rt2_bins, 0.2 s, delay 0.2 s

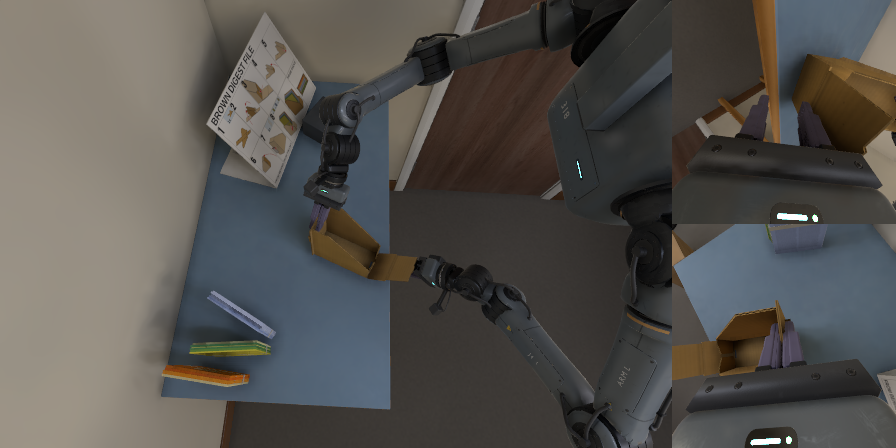R 575 84 992, 23 57 -79, 93 -38 1, 6. L 334 143 857, 70 -33 -64, 62 -17 76, 43. Base. Camera 529 421 1828, 0 -38 -93, -100 -5 2

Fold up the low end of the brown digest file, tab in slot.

0 128 128 128 128 128 128 255 142 125 139 119 132 128 139 128 128 128
